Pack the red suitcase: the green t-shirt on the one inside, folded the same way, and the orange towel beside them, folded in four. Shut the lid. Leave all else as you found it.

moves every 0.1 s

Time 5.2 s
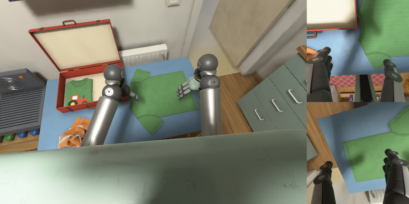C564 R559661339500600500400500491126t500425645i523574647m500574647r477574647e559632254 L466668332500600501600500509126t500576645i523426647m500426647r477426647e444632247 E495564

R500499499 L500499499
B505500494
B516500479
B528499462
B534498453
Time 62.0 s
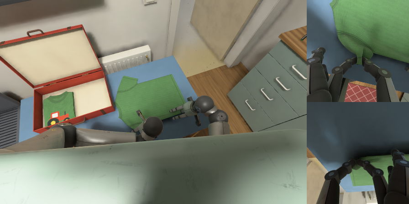C564 R553686326489596527407500464001t500486646i523585642m500504648r477584642e562632224 L496680296486597522585500553001t500514646i523416642m500495648r477411640e425621270 E495564

R497494508492500497500t500508497i500498501m500490495r500498501 L493487514495504497500e494506485
R497495508492500497500i500499500r500499500 L492488514495504497500r500496497e496507481
R496496509493499497500 L492489515495504497500e499507483
R497496509493500497500i500501500r500501499 L492490515495505498500
R497496508493500497500 L493492515495505498500
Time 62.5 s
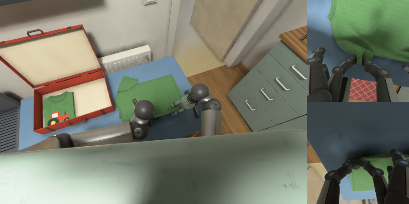C564 R552684330494599515407500463001t500486646i523583642m500504647r477583642e553633237 L493674304493599514588500547001t500514646i523416642m500495648r477412641e424624262 E495564

R497497508494500497500i500501500 L493493515496505498500
R497497508494500498500 L494493514496504498500
R498497507495500498500 L494494513497504498500
R497498506495500498500 L494495512497504499500e508504495
R498499505496500498500 L495497510497503499500e509505494
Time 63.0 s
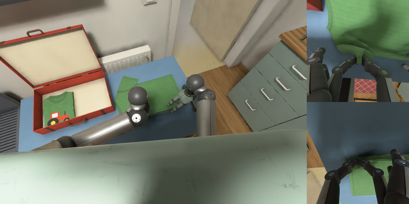C564 R550683334499600503407500464001t500486646i523584642m500504647r477584642e551632247 L489670312497600505592500539001t500514646i523416642m500495648r477412641e427626259 E495564

R498499505497500499500 L496497509498502499500e509504495
R499499502498500499500 L497498505499501499500
hold
hold
hold
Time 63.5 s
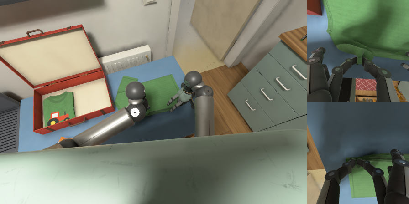C564 R550683335500600500407500464001t500486646i523584642m500504647r477584642e551632250 L488670315499600503593500537001t500514646i523416642m500495648r477412641e429627258 E495564

hold
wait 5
R500500499 L500500499
Re504497501 Le503498498
Re507492501 L500500499e506494495
Re510488501 Le508491492
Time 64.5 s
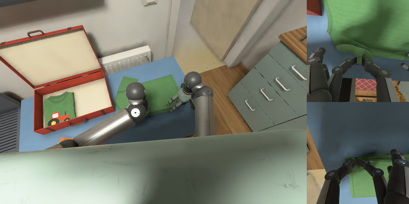C564 R549684335500600500407500464001t500486646i523584642m500504647r477584642e552632250 L488672315499600503593500537001t500514646i523416642m500495648r477412641e430627257 E495564

Re512487501 L500500498e509490491
Re511488501 Le508490492
R500499500 L500499499
Re503496501 Le504497497
hold
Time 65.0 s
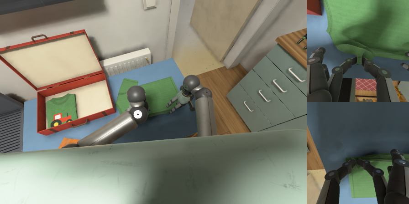C564 R549690336500600500407500464001t500486646i523584642m500504647r477584642e556633250 L488677315499600503593500537001t500514646i523416642m500495648r477412641e433629253 E495564

R500499499
hold
hold
L500499499
R500499498 L500499498 B501500500
R501499497 L501499496 B503501500
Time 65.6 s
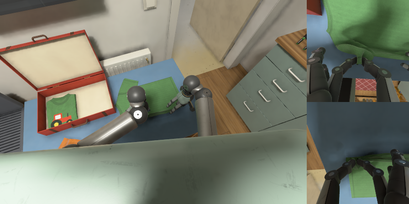C564 R550690336500600500407500464001t500486646i523584642m500504647r477584642e557633250 L488677315499600503593500537001t500514646i523416642m500495648r477412641e433629253 E495564

R502499495 L501499495 B504501500
R502499494 L502500494 B506502500
R502499492 L503500492 B507502500
R503499491 L503499491 B508503500
R503499490 L503499491 B509503500
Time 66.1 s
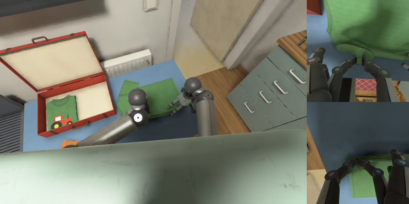C564 R551690332500600500407500463001t500486646i523584642m500504647r477584642e556633246 L489677311499600503593500537001t500514646i523416642m500495648r477412641e431629252 E495564

R503499490 L503499490 B510503500
R503500490 L503499490 B510502500
R504500490 L504499490 B509502500
R504499491 L504499490 B509503500
R503499492 L503499491 B508503500
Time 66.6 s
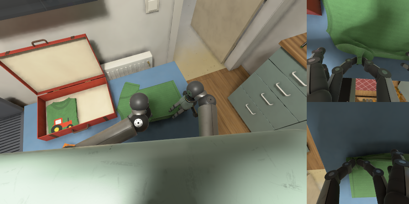C564 R553690327500600500407500464001t500486646i523584642m500504647r477584642e555633241 L491677306499600503593500537001t500514646i523416642m500495648r477412641e429629252 E495564

R502499492 L502499493 B507502500
R501499494 L502500494 B505501500
R502499496 B503501500
L501499497
hold
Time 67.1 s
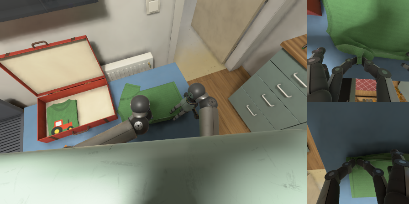C564 R554690325500600500407500463001t500486646i523584642m500504647r477584642e555633239 L492677304499600503593500537001t500514646i523416642m500495648r477412641e429629251 E495564

hold
hold
hold
hold
hold
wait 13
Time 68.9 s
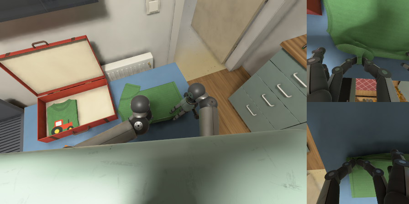C564 R554690325500600500407500463001t500486646i523584642m500504647r477584642e555633239 L492677304499600503593500537001t500514646i523416642m500495648r477412641e429629251 E495564

R499499502498500499500 L498500504499501500500
R497500505497500499500 L496502509497502499500
R497500508495500498500 L494503511496503498500
R496501508494500498500 L493504512496503499500
R496501509494500497500 L493504515495504499500
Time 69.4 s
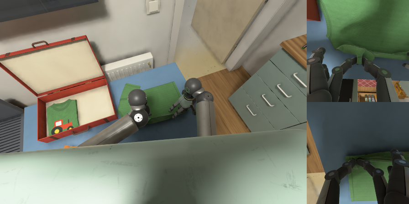C564 R552691328503600491407500464001t500486646i523584642m500504647r477584642e554633246 L489679310501600497595500533001t500514646i523416642m500495648r477412641e433630250 E495564

R496501509494500497500 L493505516495504498500
R496502509493500497500 L493506515494504498500
R496502509492500497500 L492507514494504499500
R497503509492500497500 L492508514494505499500
R496503509492500497500 L492508513493505498500
